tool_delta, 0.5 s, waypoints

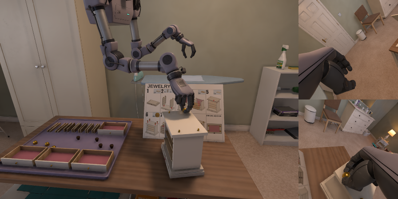R 153 302 687, 1 100 2, 51 1 -86, 11, tips 15 34 124, 22 60 125, 5 60 125, -12 42 56, -28 40 51. L 292 138 1290, 12 99 3, -92 10 38, 25, tips 15 -27 124, 22 -67 125, 5 -66 125, -13 -67 122, -32 -68 110. Base. Camera 1329, -1 35 94, 100 2 0

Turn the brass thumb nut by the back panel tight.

R499503499498499625489t502517494i499492497m500494497r500499501l500500501 L501500500500500500501t500500500i500500501m500500500r500500500l500500500 B500500500
